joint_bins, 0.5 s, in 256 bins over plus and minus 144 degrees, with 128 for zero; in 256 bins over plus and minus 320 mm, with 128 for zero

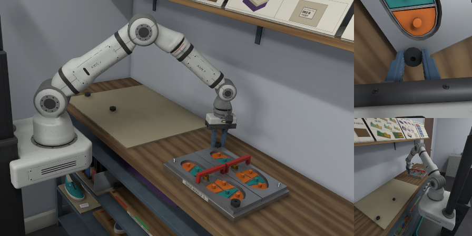R joints 32 44 85 0 51 81, 583 -329 53, 0 1 -100, -91 40 0, 27. Torso joints 508. Base. Camera -442 -1271 763, 59 69 -41, 78 -62 9

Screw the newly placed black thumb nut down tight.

128 128 128 128 128 185 0 128 128 128 128
